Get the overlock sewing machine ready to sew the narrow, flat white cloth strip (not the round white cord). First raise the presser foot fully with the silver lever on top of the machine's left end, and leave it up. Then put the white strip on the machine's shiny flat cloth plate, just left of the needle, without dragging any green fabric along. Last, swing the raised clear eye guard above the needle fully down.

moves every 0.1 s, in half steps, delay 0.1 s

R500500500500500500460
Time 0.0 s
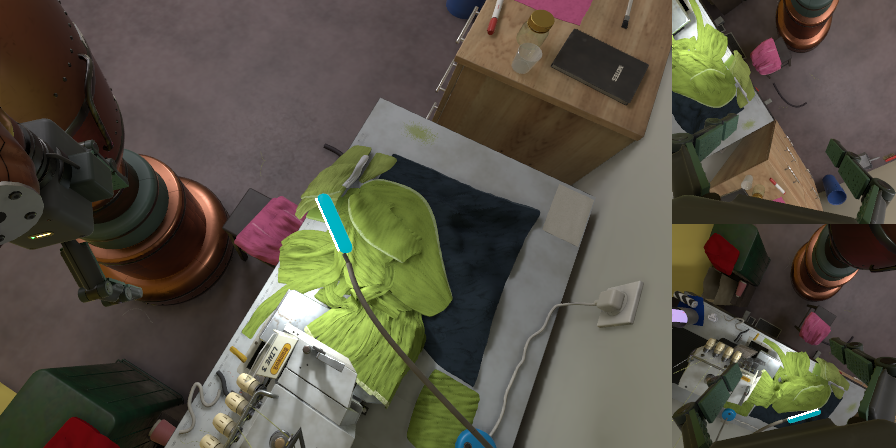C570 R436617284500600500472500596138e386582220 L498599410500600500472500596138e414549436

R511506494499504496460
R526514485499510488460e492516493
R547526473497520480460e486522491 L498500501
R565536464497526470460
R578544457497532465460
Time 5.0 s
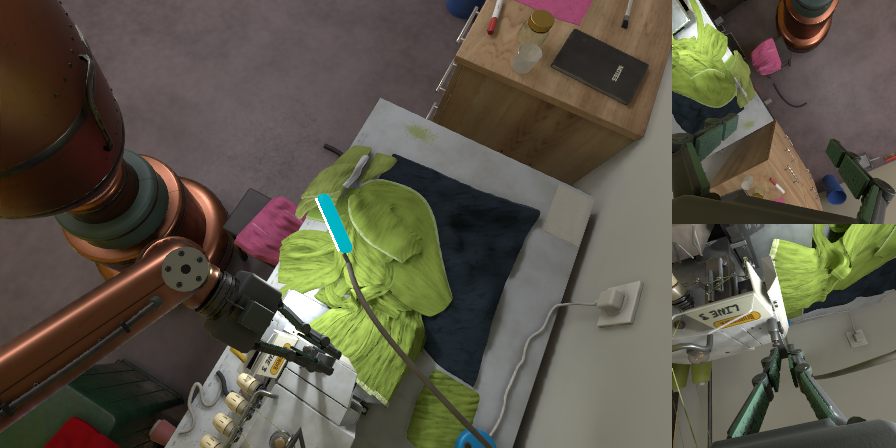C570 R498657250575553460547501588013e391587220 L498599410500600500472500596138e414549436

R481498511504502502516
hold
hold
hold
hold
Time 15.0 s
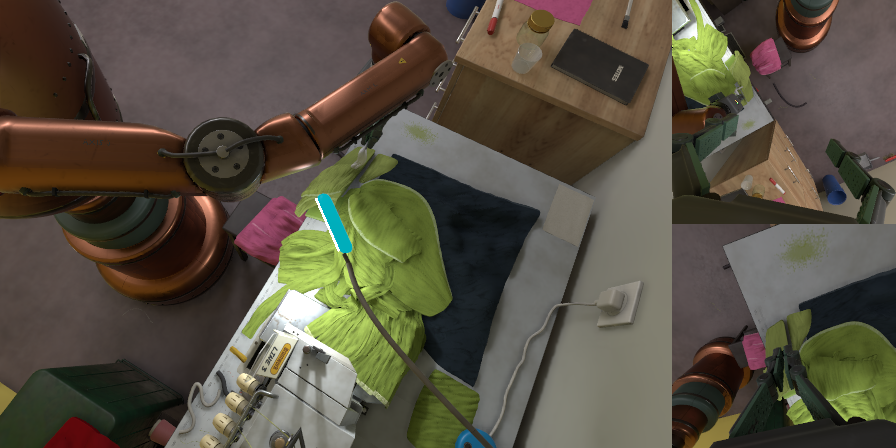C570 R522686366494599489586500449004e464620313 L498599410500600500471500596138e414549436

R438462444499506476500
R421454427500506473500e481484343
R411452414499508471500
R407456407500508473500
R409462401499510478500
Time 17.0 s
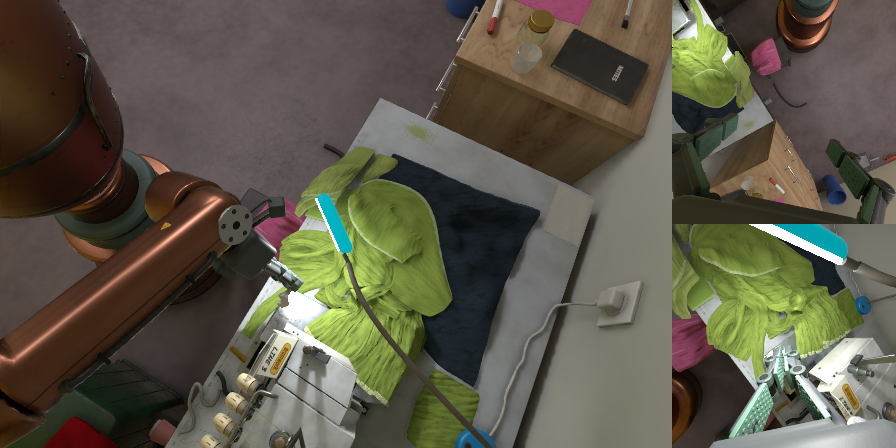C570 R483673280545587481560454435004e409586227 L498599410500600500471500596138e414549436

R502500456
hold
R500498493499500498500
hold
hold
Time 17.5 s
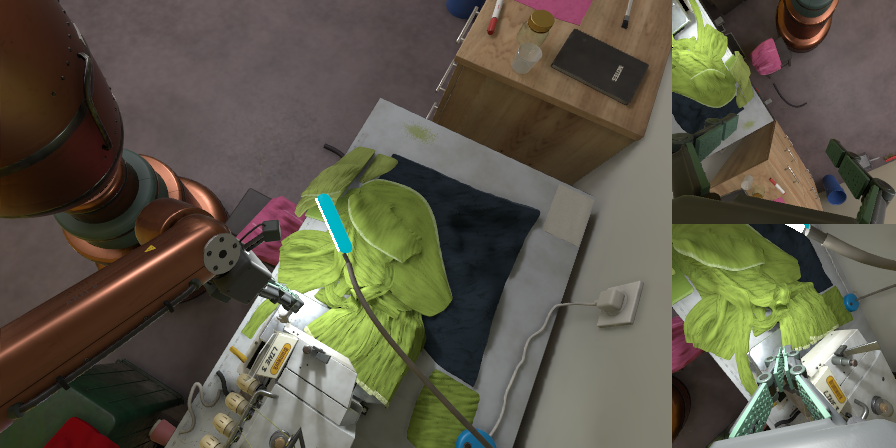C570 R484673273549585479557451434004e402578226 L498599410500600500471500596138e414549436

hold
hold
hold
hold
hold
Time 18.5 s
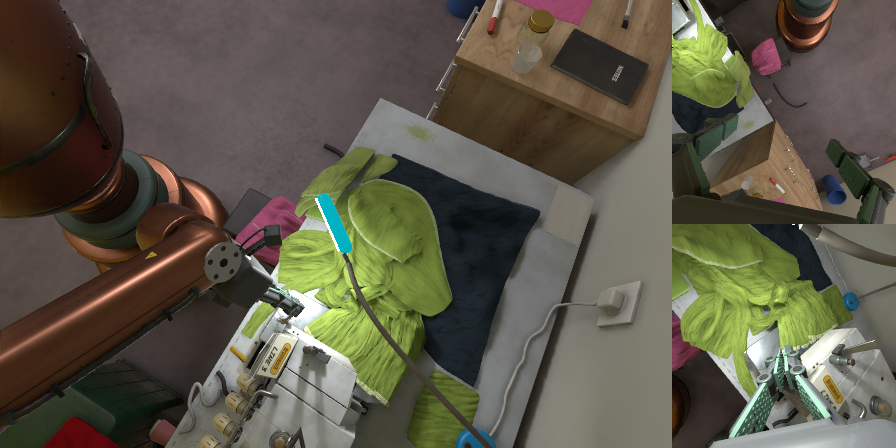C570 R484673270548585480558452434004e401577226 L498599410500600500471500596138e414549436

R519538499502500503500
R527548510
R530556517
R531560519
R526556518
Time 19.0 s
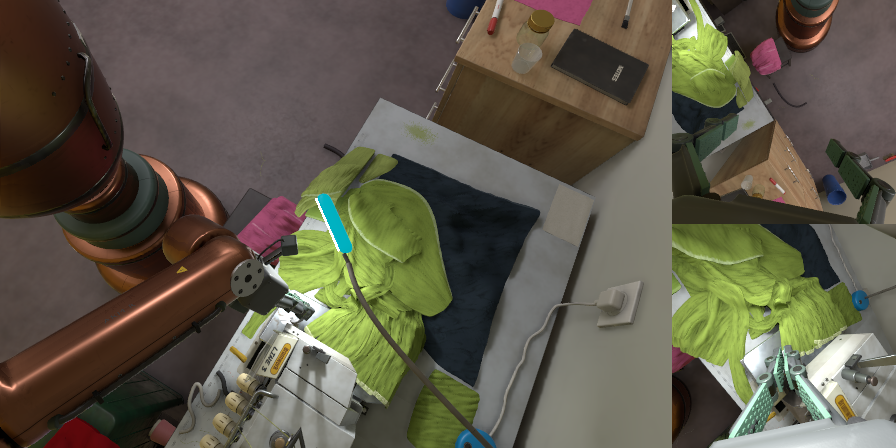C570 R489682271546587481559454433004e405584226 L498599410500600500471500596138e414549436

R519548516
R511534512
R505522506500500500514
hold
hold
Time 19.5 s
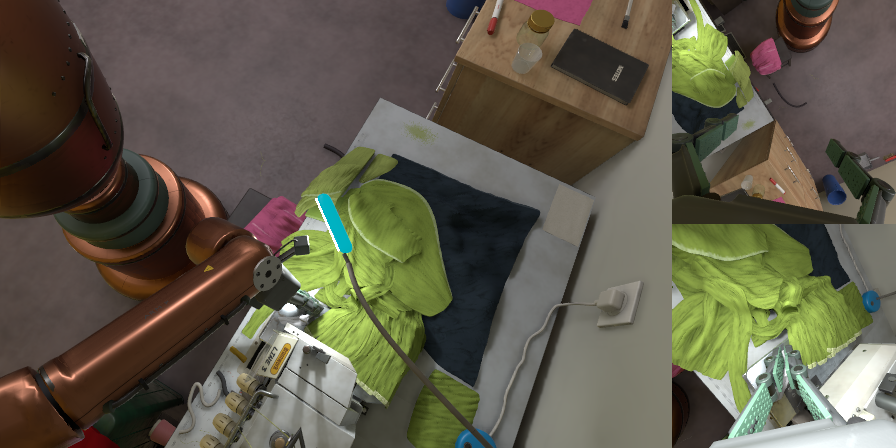C570 R492690273546587481559454433008e411594226 L498599410500600500471500596138e414549436

hold
hold
hold
R488476501497498500500
R475448503496496501482
R461410501491492504500
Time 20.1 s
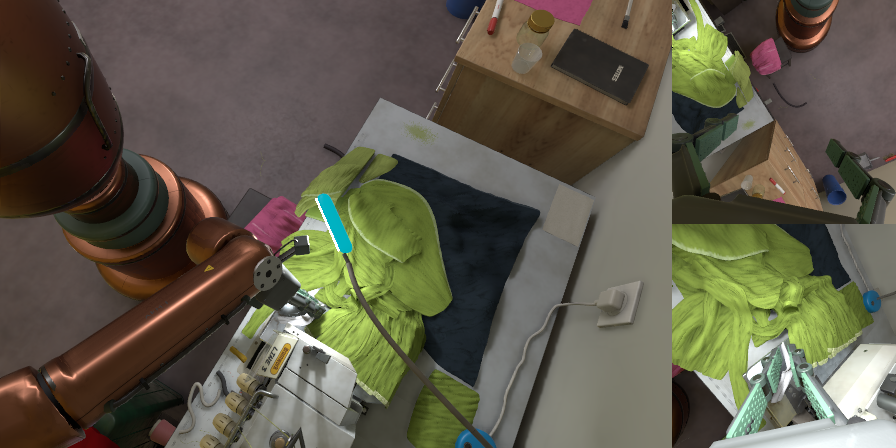C570 R492690273546587481559454434017e411594226 L498599410500600500471500596138e414549436

R450384497488488507500
R446372485484484509500
R447370472483480510500
R452382446480478513500e408392513
R463396423480478513500
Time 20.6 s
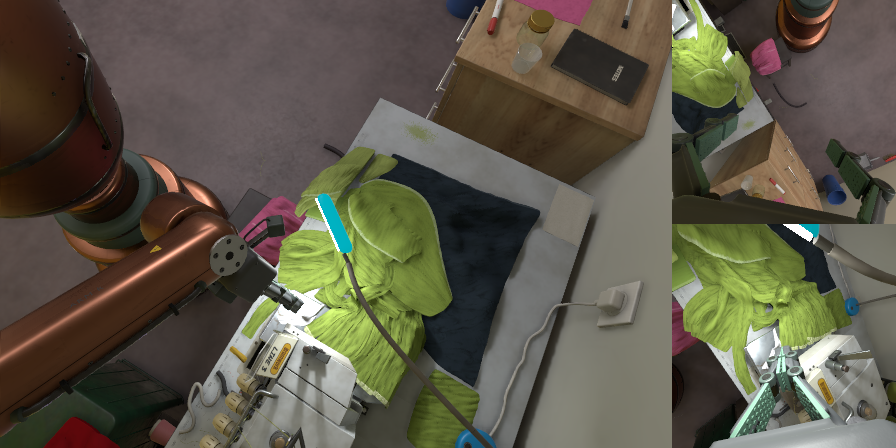C570 R483669271545587477566451443000e401576226 L498599410500600500471500596138e414549436

R473430406481480511500
R482462399486484508500
R483502413490490507500
R484526435
R473532470497498502500
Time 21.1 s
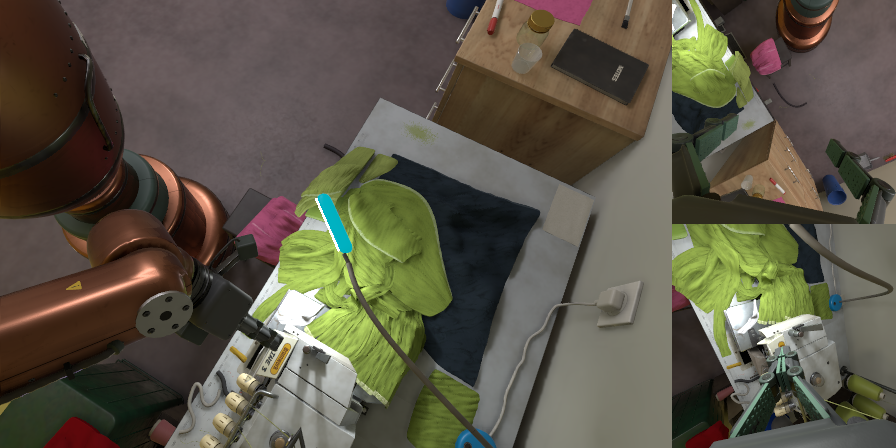C570 R477655254542587473576450458000e384559230 L498599410500600500471500596138e414549436

R465524496
R461518514
R463518517
R474524515
R483526510
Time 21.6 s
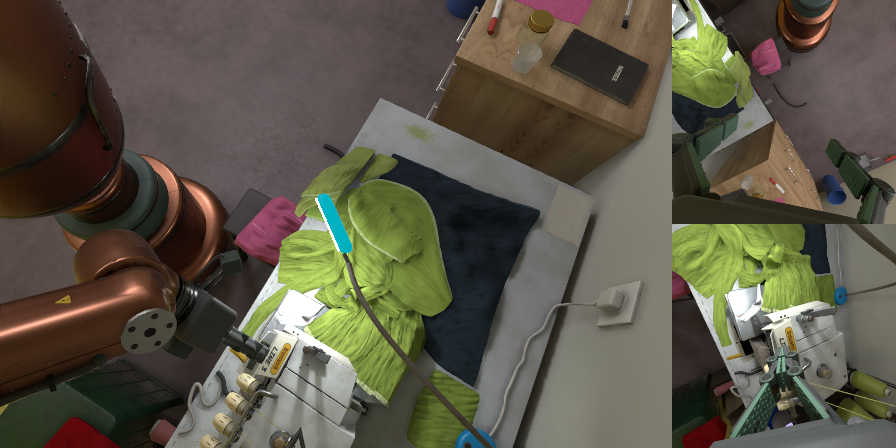C570 R471661252541586472577450460000e382557232 L498599410500600500471500596138e414549436

R489524506
R494520505
R497512502
hold
hold
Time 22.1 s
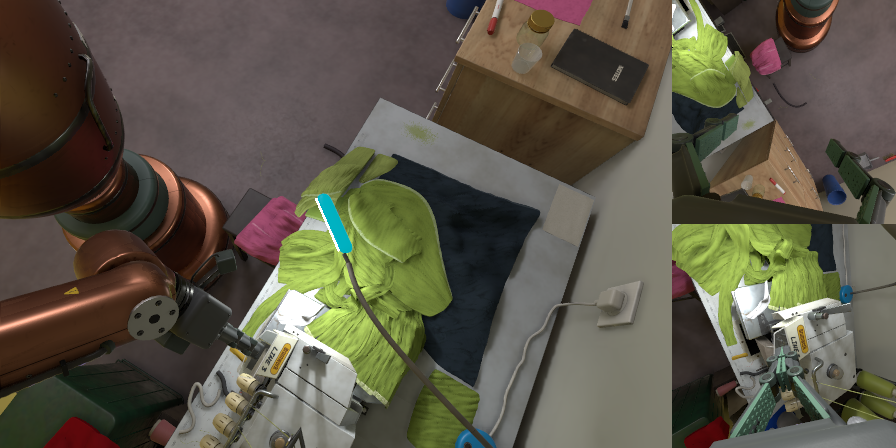C570 R469665253541586472577450460000e383558231 L498599410500600500471500596138e414549436

hold
R499484506
R498462511501500502540
R498434524504500505540
R493416535505500506540
R493408548507500512540e477492502
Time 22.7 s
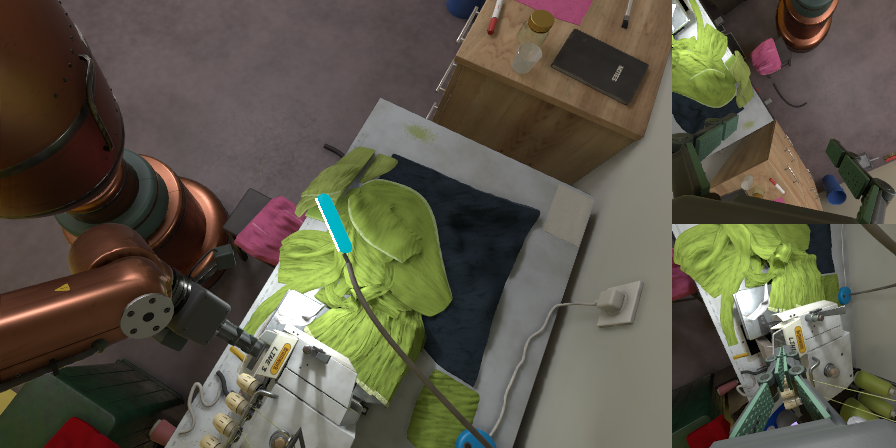C570 R469661255541587472577451460005e381556232 L498599410500600500471500596138e414549436

R490410554509500516540
R492422553509500516540
R492438546508500514539
R494460532
hold
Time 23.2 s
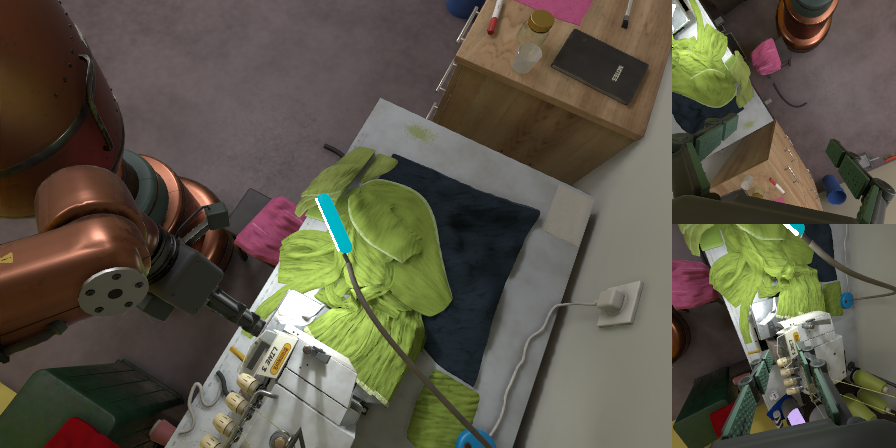C570 R467644264533592477581460457049e378555232 L498599410500600500471500596138e414550436

hold
R498498501501500502500
R500498500
hold
hold
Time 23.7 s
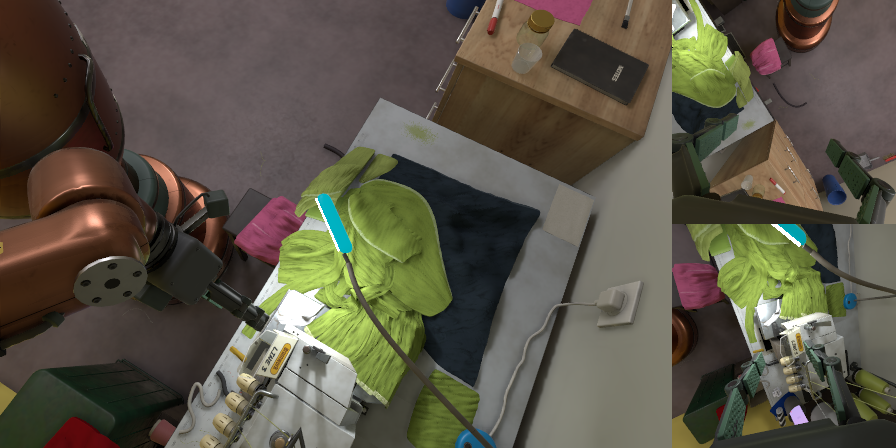C570 R466641266530593478582463457070e379556232 L498599410500600500472500596138e414550436

hold
hold
hold
hold
R498500501
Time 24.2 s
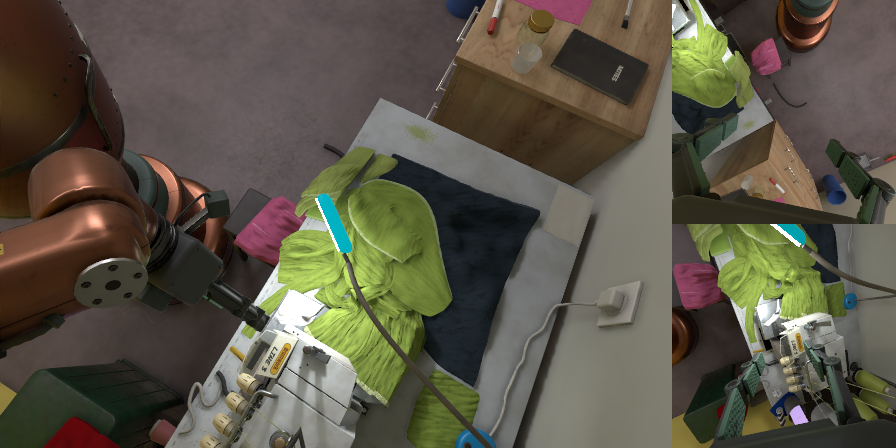C570 R467641266530593478582463457070e379556232 L498599410500600500471500596138e414550436

hold
hold
hold
hold
hold
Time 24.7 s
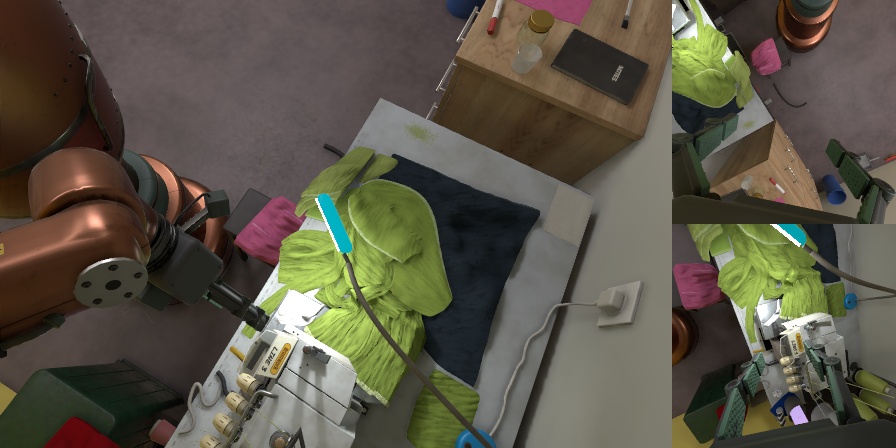C570 R467641266530593478582463457070e379556232 L498599410500600500471500596138e414550436

done
